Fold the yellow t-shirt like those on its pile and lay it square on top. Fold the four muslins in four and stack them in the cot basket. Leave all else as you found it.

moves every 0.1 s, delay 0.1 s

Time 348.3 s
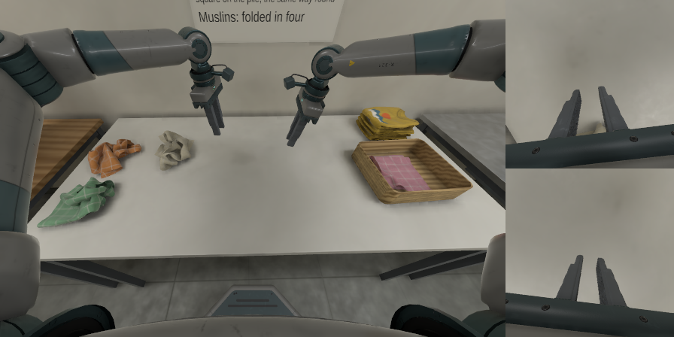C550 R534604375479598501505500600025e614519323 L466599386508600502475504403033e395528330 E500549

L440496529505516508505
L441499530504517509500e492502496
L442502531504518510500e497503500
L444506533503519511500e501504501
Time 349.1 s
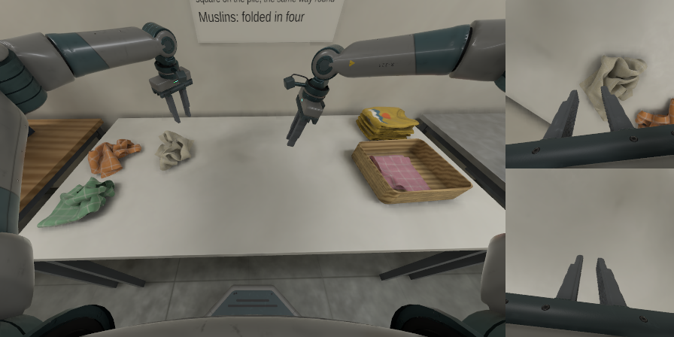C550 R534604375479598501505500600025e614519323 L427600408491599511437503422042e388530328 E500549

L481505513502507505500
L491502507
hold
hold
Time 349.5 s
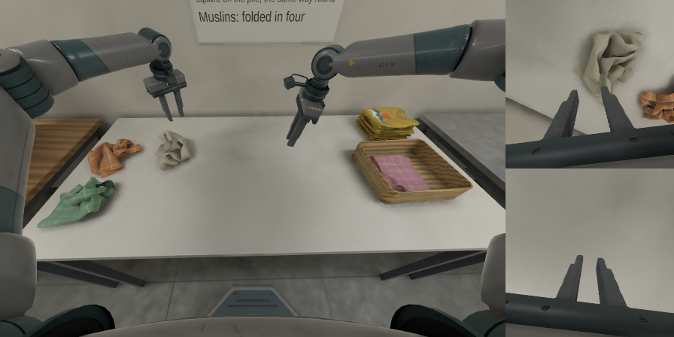C550 R534604375479598501505500600025e614519323 L418603414486598513429500429042e389533328 E500549

hold
hold
L501501499500499499500
L503503500500497499500
L505508502499493498500
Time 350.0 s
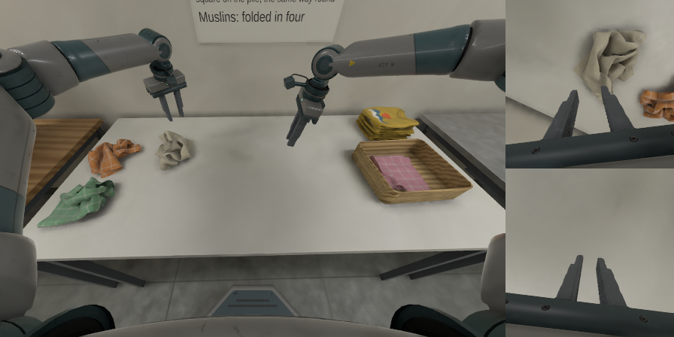C550 R534604375479598501505500600025e614519323 L418603415486598514430500429042e389533329 E500549

L508512504498489497500
L510517506498485496500
L511521507498481495500
L511524507498479494500e525516514
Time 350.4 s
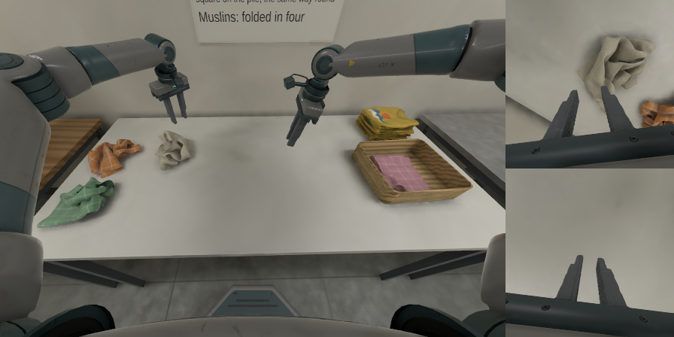C550 R534604375479598501505500600025e614519323 L421608417488599510440501420042e393536331 E500549

L510525507497478494500
L509526506497479494500
L507526505497479494500
L505527502498479494500
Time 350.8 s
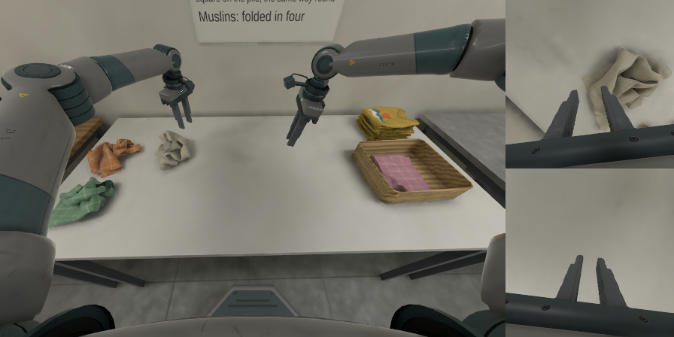C550 R534604375479598501505500600025e614519323 L424617419494600504463501407042e400541335 E500549

L503527501498479494500
L501527500499485496500
L500527499499491498500
L500526499500497499500
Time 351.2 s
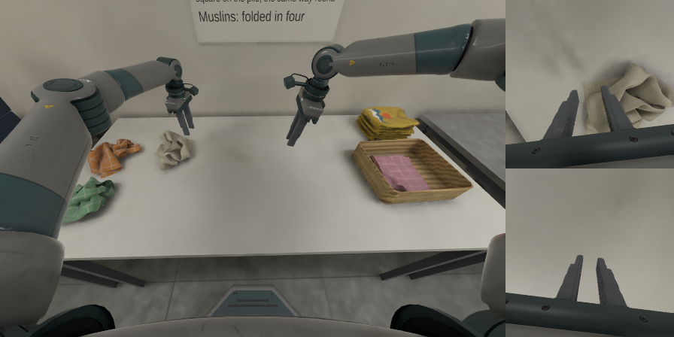C550 R534604375479598501505500600025e614519323 L425627420500600500484500401042e404548337 E500549

L499526498
L498524498
L497522498
L497518499
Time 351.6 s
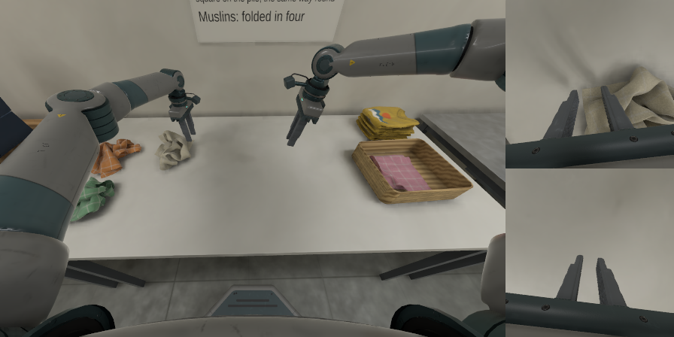C550 R534604375479598501505500600025e614519323 L425636420500600500485500401042e405554337 E500549

L497516499
L498512498
L498509498
L498506498
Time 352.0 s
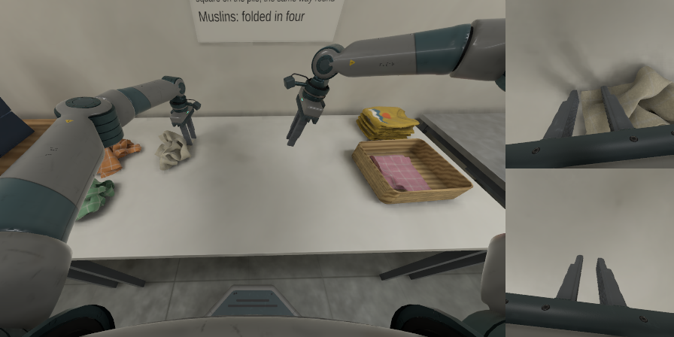C550 R534604375479598501505500600025e614519323 L424642420500600500485500401042e406558338 E500549

L498504498500500500496
hold
L500501497500500500494e506500502
L500501496
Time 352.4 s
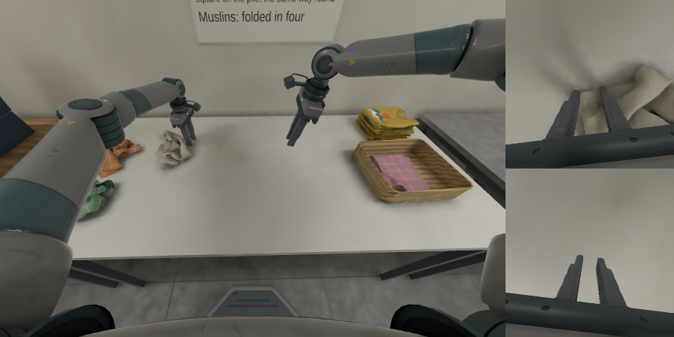C550 R534604375479598501505500600025e614519323 L423643420500600500485500401032e406559338 E500549

L500501496500500500495
L499501495
L499501496500500500496
L499501495
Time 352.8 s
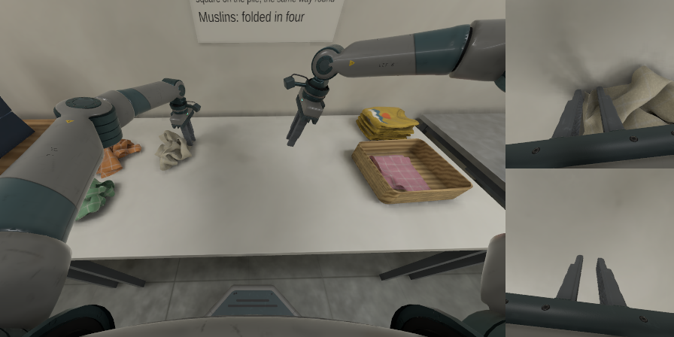C550 R534604375479598501505500600025e614519323 L423643420500600500485500401023e406558338 E500549

L500501496500500500495
L500501495
L500501496500500500496
L499501496
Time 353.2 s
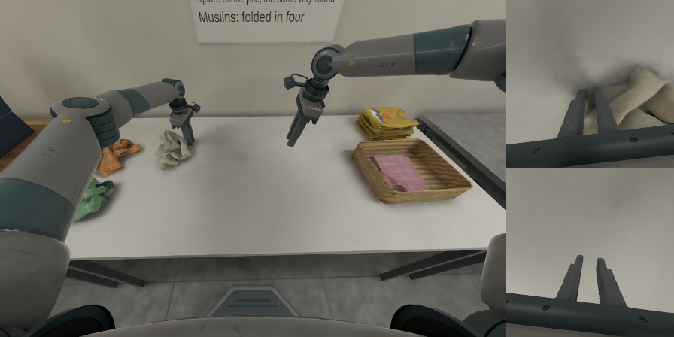C550 R534604375479598501505500600025e614519323 L423643419500600500485500401013e404558337 E500549

L499501496501500500496
L499501495
L500501495500500500497
L500501495
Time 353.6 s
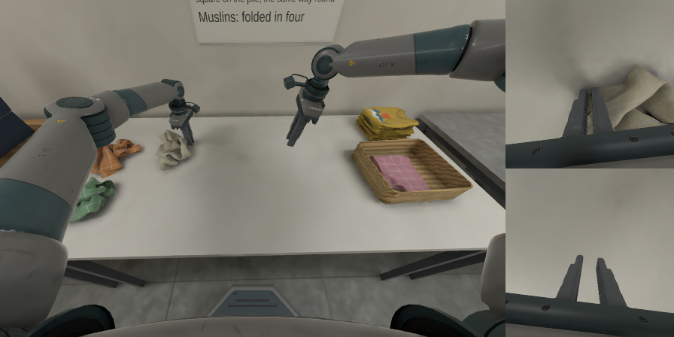C550 R534604375479598501505500600025e614519323 L423643418500600501485501401003e402558336 E500549

L500501496500500500504
L500501496500500500500
hold
hold
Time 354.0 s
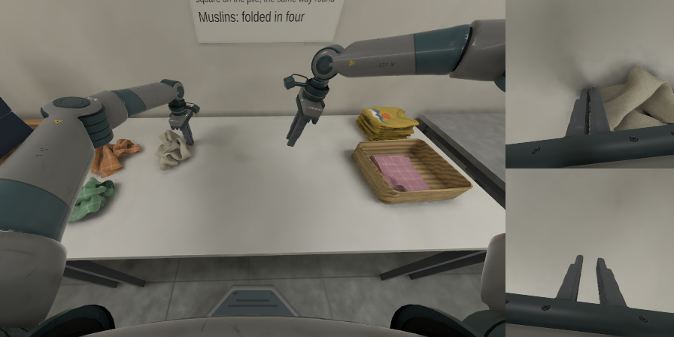C550 R534604375479598501505500600025e614519323 L423643417500600500485500401004e401557336 E500549

L500501498500500500495
hold
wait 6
L501494497
L501486497
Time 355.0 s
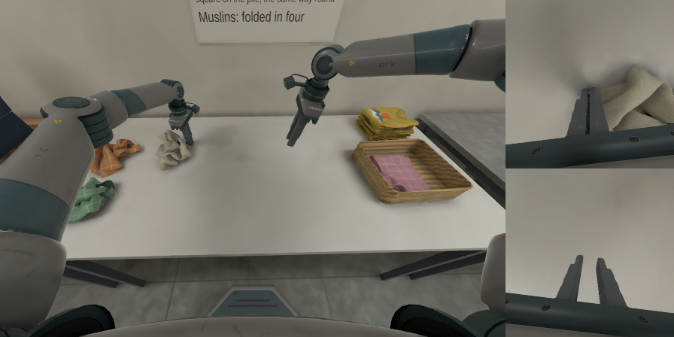C550 R534604375479598501505500600025e614519323 L423643417500600500485500401002e401557336 E500549

L503476496
L504469494
L506467492
L507467491
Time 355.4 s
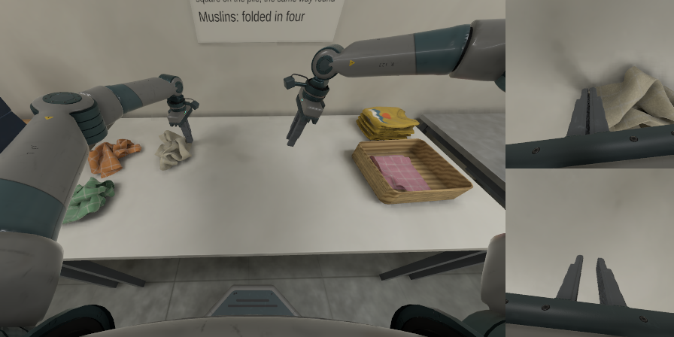C550 R534604375479598501505500600025e614519323 L424638417500600500485500401002e399554335 E500549

L508472491e499485500
L507478491e500486500
hold
L502494496
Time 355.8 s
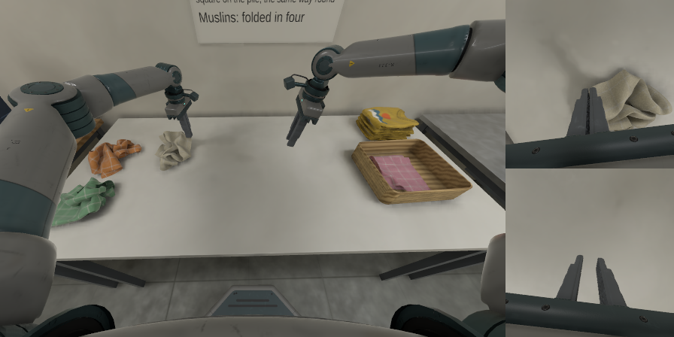C550 R534604375479598501505500600025e614519323 L426628414500600501485500401002e396548334 E500549

hold
hold
hold
R500498498 L501496498
R500497497500500501500 L501492497
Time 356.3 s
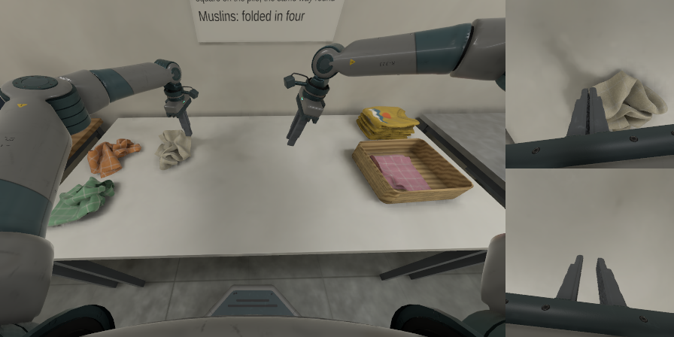C550 R534604375479598501505500600025e614519323 L427625413500600500485500401002e396546334 E500549

R500495496500500503500 L501484495500499500500
R499494495500500504500 L501476493
R499492493500499506500 L502467490
R498490491500499507500 L502460487500499500500
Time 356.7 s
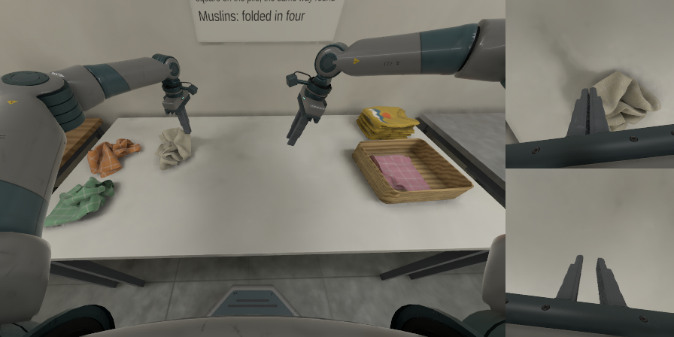C550 R534602374476597501505500600025e616519322 L427620412500600500486500401002e395544333 E500549

R498488490501499509500 L503452485500498500500
R496487490501499510503 L504447483e494472493
R495486489500499511500 L506444481499498500500e497471494
R495487489500499511500 L507444480499498500500e498470493
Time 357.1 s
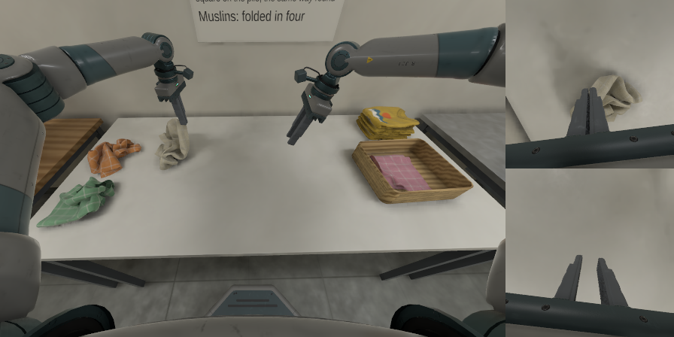C550 R533599371466594502503500600028e621521319 L428604407500600501488501401002e391536330 E500549

R495488490500499511500 L508445479499498500500e499472493
R494488490500499511500 L510445479499498500500e500473492
R493487491500498511500 L512445478499498500500e502473493
R493487491500498511503 L515446477500497500500e503473493
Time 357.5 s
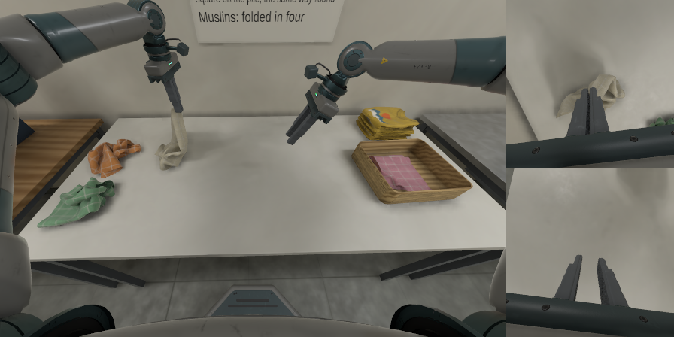C550 R531595368454589501502500600028e627524315 L431586401500600500490500400002e388525326 E500549

R493488492500499511500 L517446476e505473493
R493489492500499511500 L519447475500497500500e507473493
R492489493500500511500 L521448475e510473494
R491489493500500512500 L522449475499498500500e512473494
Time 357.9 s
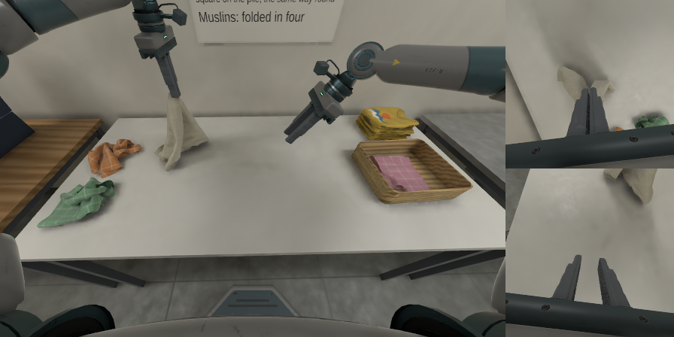C550 R528591366443582500500500600031e632528312 L437567393500600501494501400002e389515323 E500549

R490490493500501513500 L523450475499498500500
R490490493501501513500 L523450474499498500500
R489490493501501513500 L524451474500498500500
R488490494501501513500 L525452474500498500500e517473493
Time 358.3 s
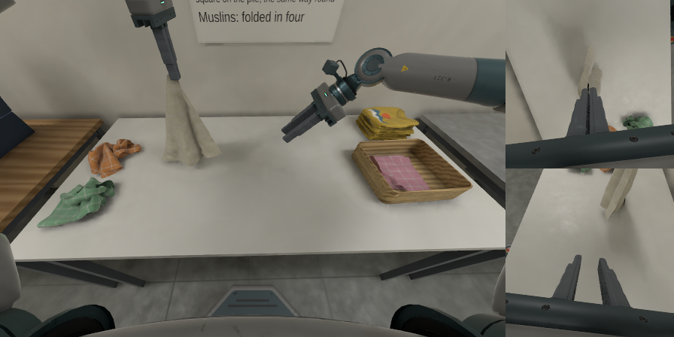C550 R525588364432573501501500600031e636533309 L445550385500600500496500400002e392506321 E500549

R486491494500501513500 L526454474500498500500e521465489
R486491494500501513500 L527455474e523464488
R486492495500501513500 L529457474e524466488
R486492495500501512500 L528460475500498500500e525467487
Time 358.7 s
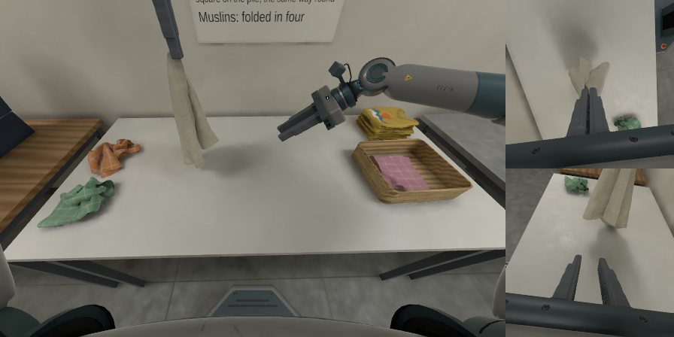C550 R520585362421562502503500600031e639539307 L454535376500600500498500400002e398494317 E500549

R487493496500501511500 L526465478e524471489
R488494497500501509500 L523470481e522478491
R490495497500500508500 L518476484e517486495
R492496497501500506500 L515481487500499499500e514491498
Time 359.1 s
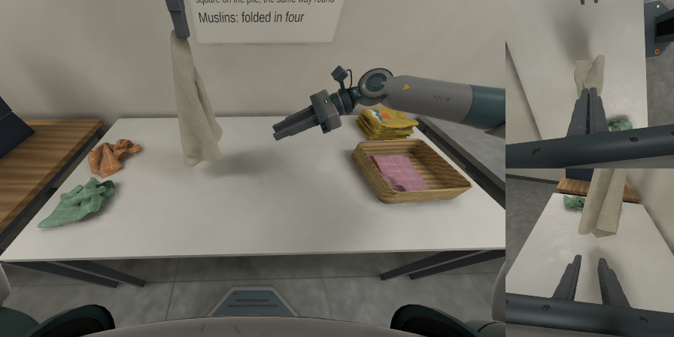C550 R516583361414552503504500600031e640544307 L463523369499600500499500400002e405484312 E500549

R494497498501500504500 L510486491e510494499
R495498498500500503500 L506491493
hold
L500497497
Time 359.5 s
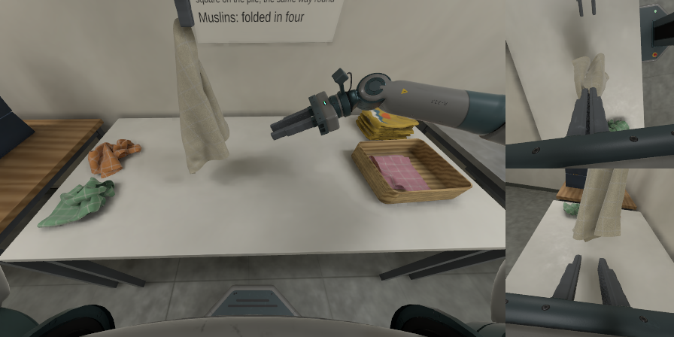C550 R514582361412547503504500600031e641547306 L467519366500600500500500400002e408481311 E500549

R499499499
hold
hold
hold
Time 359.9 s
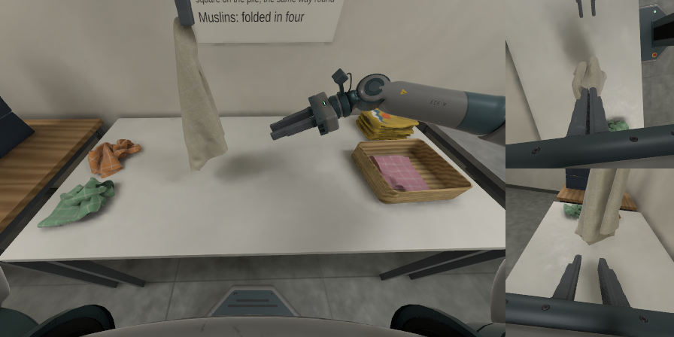C550 R514582361412547503503500600031e641548306 L467518366500600500500500400002e409481311 E500549

hold
hold
L498500498
hold
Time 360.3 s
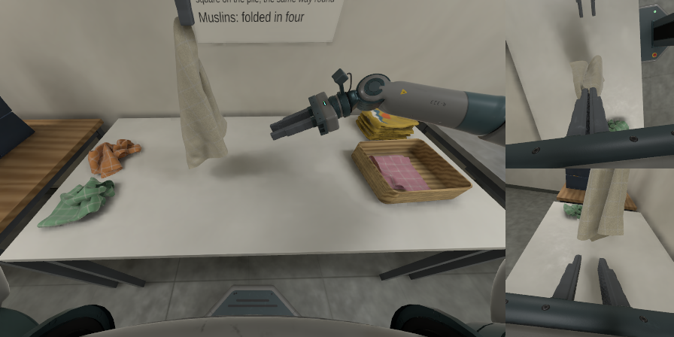C550 R514582361412547503503500600031e641548306 L467518366500600500500500400002e409481311 E500549

hold
hold
hold
hold
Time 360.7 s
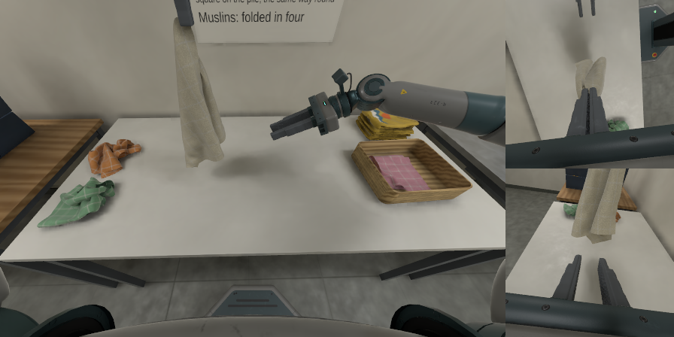C550 R514582361412547503503500600031e641548306 L467518366500600500500500400002e408481311 E500549

hold
hold
hold
hold
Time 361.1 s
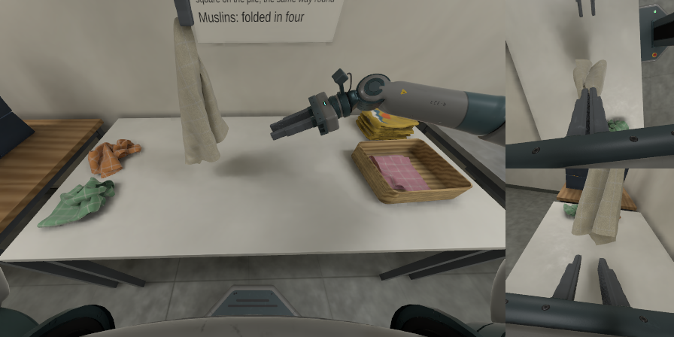C550 R514582361412547503503500600031e641548306 L467518366500600500500500400002e408481311 E500549

hold
hold
hold
hold
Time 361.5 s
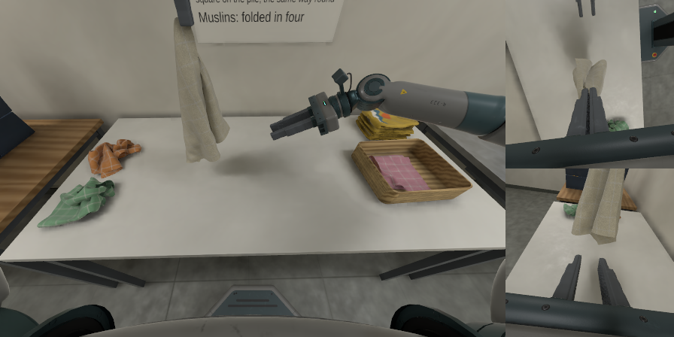C550 R514582361412547503503500600031e641548306 L467518366500600500500500400002e408481311 E500549

hold
hold
hold
hold
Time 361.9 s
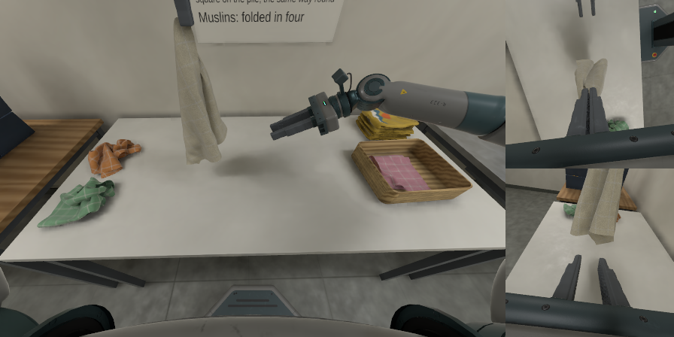C550 R514582361412547503503500600031e641548306 L467518366500600500500500400002e408481311 E500549

hold
hold
hold
hold
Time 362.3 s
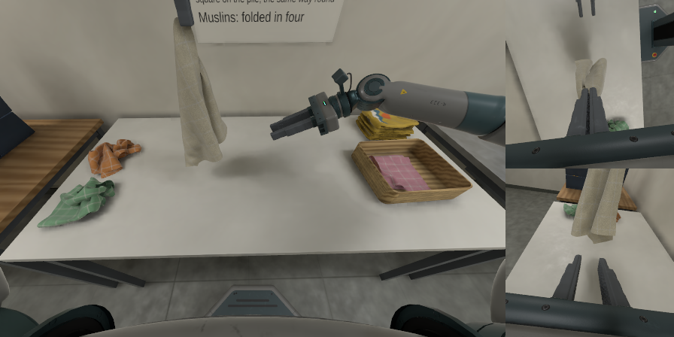C550 R514582361412547503503500600031e641548306 L467518366500600500500500400002e408481311 E500549

hold
hold
hold
hold
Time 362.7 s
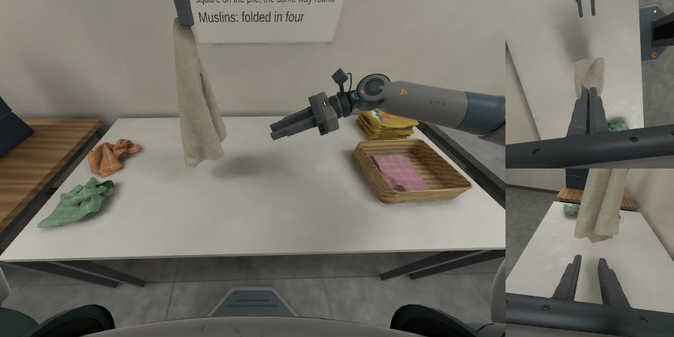C550 R514582361412547503503500600031e641548306 L467518366500600500500500400002e408481311 E500549

hold
hold
hold
hold
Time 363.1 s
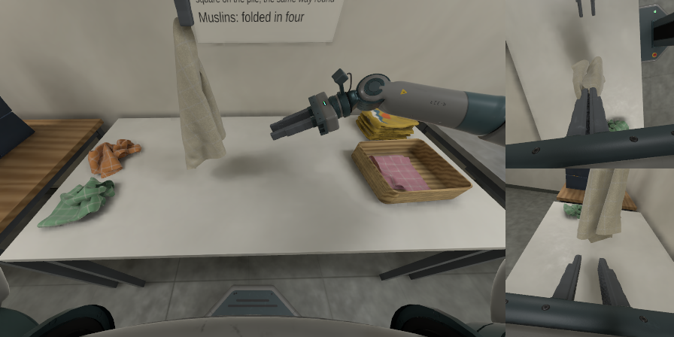C550 R514582361412547503503500600031e641548306 L467518366500600500500500400002e408481311 E500549

hold
hold
hold
hold
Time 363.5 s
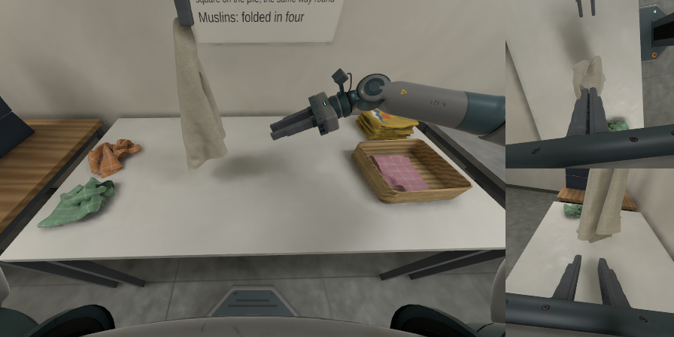C550 R514582361412547503503500600031e641548306 L467518366500600500500500400002e408481311 E500549

hold
hold
hold
hold
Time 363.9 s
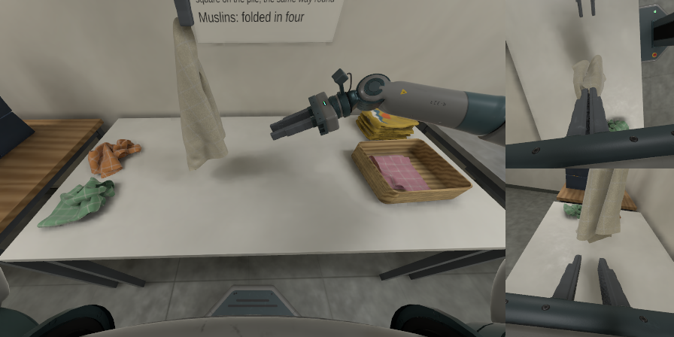C550 R514582361412547503503500600031e641548306 L467518366500600500500500400002e408481311 E500549

hold
hold
hold
hold
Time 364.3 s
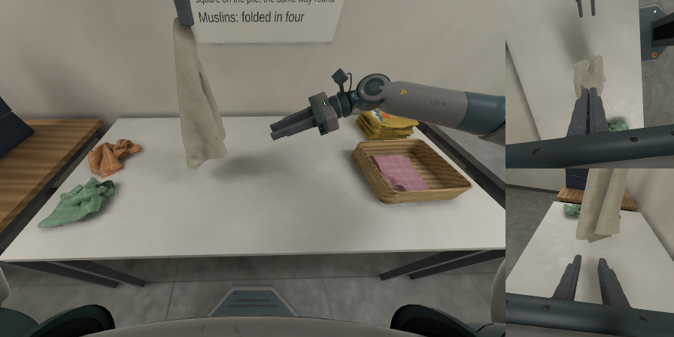C550 R514582361412547503503500600031e641548306 L467518366500600500500500400002e408481311 E500549

hold
hold
hold
hold
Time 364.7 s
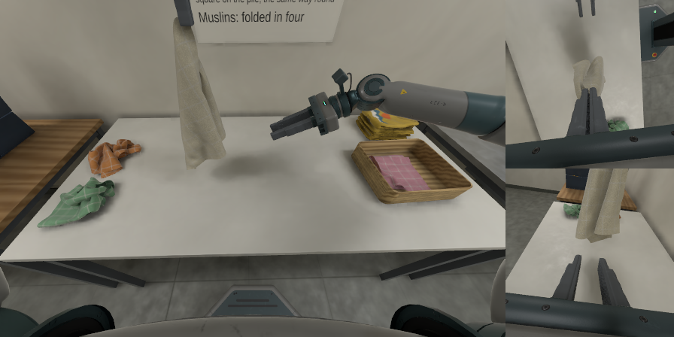C550 R514582361412547503503500600031e641548306 L467518366500600500500500400002e408481311 E500549

hold
hold
hold
hold
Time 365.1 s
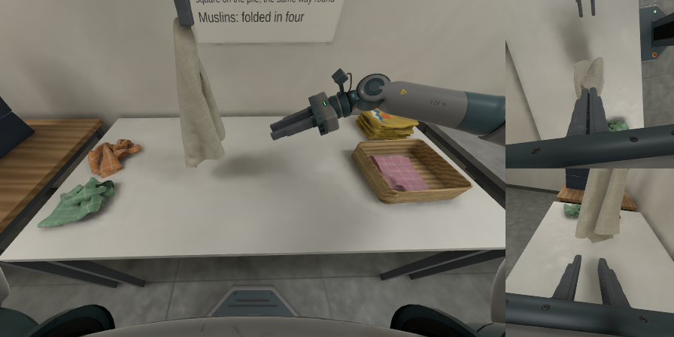C550 R514582361412547503503500600031e641548306 L467518366500600500500500400002e408481311 E500549

hold
hold
hold
hold
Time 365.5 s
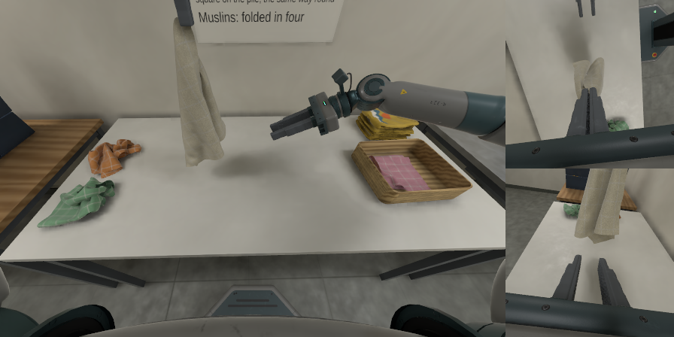C550 R514582361412547503503500600031e641548306 L467518366500600500500500400002e408481311 E500549

hold
hold
hold
hold
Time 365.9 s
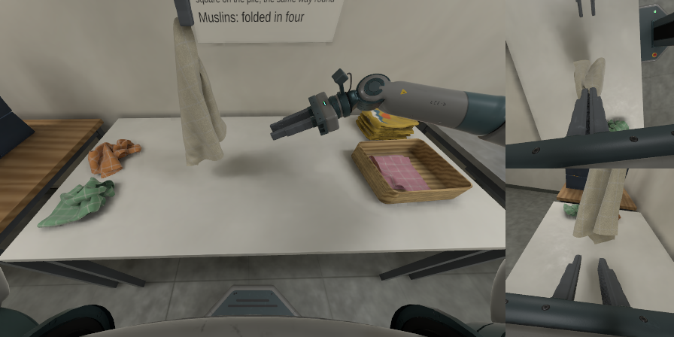C550 R514582361412547503503500600031e641548306 L467518366500600500500500400002e408481311 E500549

hold
hold
hold
hold
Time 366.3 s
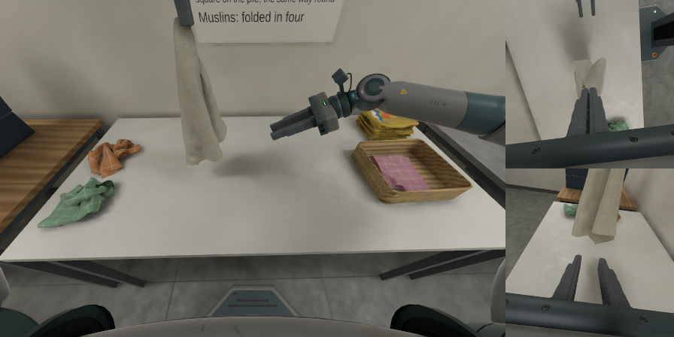C550 R514582361412547503503500600031e641548306 L467518366500600500500500400002e408481311 E500549

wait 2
L499499499500501500500
R498499499 L499499499500502500500
R496499498 L499499499500505500500
R495500498501501501500 L499499499500508500500
R494500497 L499499498500511500500
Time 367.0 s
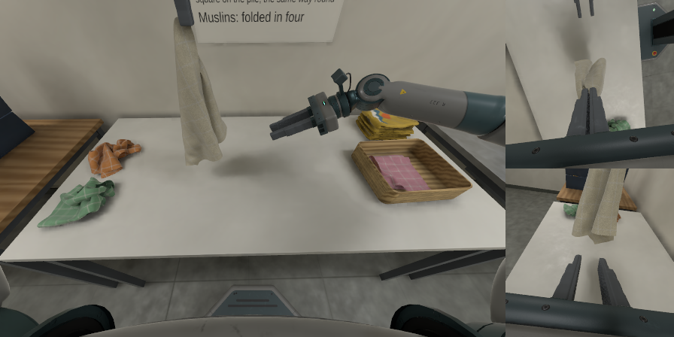C550 R514582361412547503503500600031e641548307 L467518366500600500496500400002e408481311 E500549

R493500496 L499500498500514500500
R491500496500500502500 L499500498500517500500e503500501
R489500496 L499500499500519500500e504496498
R490500496500500502500 L499499499500519500500
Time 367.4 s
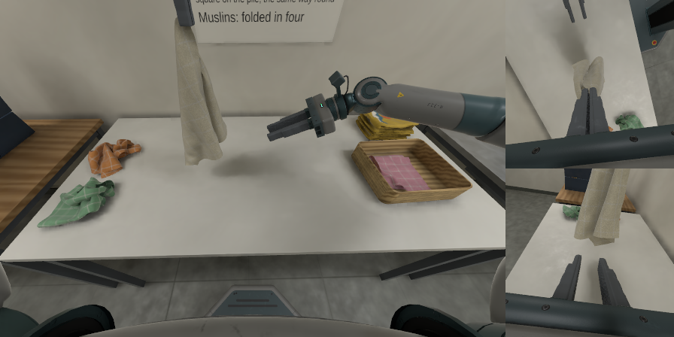C550 R511583360411545504504500600031e640548307 L467518366500600500479500402002e408482312 E500549

R491499496500501502500 L499498499501517500500
R492500496 L499498498501515500500
R492500497 L499499498500514500500
R492500497500500501500 L499500499500515500500e503503504
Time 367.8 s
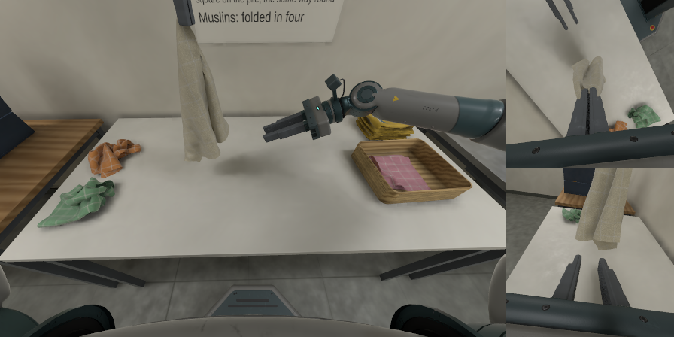C550 R509583359410543504505500600031e639549308 L467518366500600500460500408002e408481311 E500549

R492500497501500502500 L499500499500516500500e503500501
R491500496 L499499499500517500500
R491500495500501502500 L499498498500517500500
R491500496500501502500 L499499498500518500500e502503504
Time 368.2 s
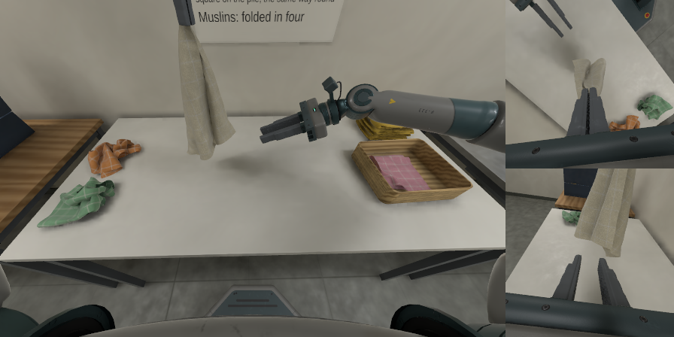C550 R506583358409542505505500600031e639550309 L467518366500600500443500418002e408481311 E500549

R491500496 L499499499500518500500e503499501
R491500496 L499499499500518500500e503496498
R491500496500501502500 L500499498500518500500
R491500496 L499499498501517500500
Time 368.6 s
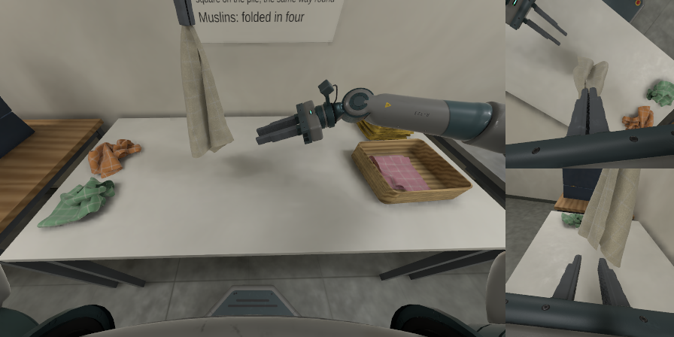C550 R503584357409540505506500600031e638550310 L467518366500600500427500432002e409481311 E500549

R490500496500501502500 L499499498501517500500
R490500497 L499499499500517500500e501504504
R490500496501500502500 L499499499500517500500
R491500496 L500499499500516500500e504499500
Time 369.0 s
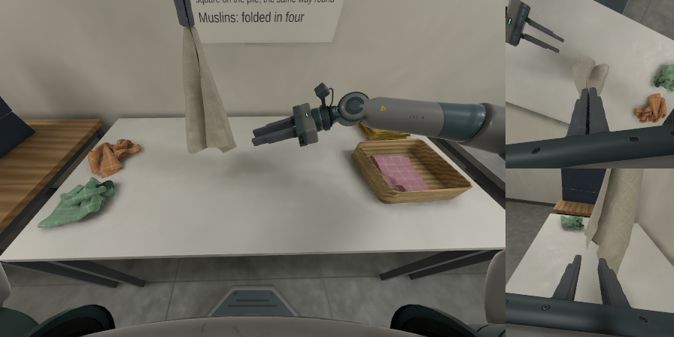C550 R500584357408538506507500600031e637551311 L467518366500600500414500448002e408482311 E500549

R491500496500500502503 L500499498500515500500e504496497
R491500496500501502500 L499499498500514500500
R491500496 L499499498500514500500
R490501495500501502500 L499499499500517500500
